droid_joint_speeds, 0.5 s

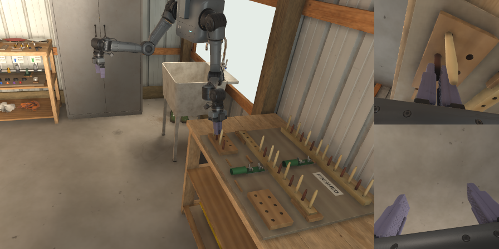R joints 33 -2 14 70 -38 -105 26, 595 -266 171, 0 0 -100, 0 100 0, 94. L joints -8 3 45 103 46 -87 -4, 220 613 90, 2 26 -97, -100 6 0, 10. Torso joints 606. Base. Camera 1108 1557 870, -50 -70 -50, -84 54 9

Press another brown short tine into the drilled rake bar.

[0.00, 0.00, 0.00, 0.00, 0.00, 0.00, 0.00, 0.00, -0.21, 0.17, -0.03, 0.24, 0.18, -0.32, -0.05, 1.00, 0.001, 0.000, 0.000, 0.000]
